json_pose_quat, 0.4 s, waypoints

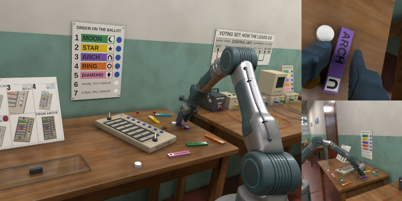R 762 -171 40, 55 -12 -83, 14 -96 24, 31. Base. Camera -429 637 551, 86 -42 -28, -41 -91 10
{"arm": {"position": [0.762, -0.171, 0.040], "rotation": [0.094, 0.950, 0.101, 0.280], "gripper": 0.031}, "base": [0.000, 0.000, 0.000]}

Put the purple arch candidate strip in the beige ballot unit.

{"arm": {"position": [0.762, -0.171, 0.024], "rotation": [0.094, 0.949, 0.105, 0.282]}}
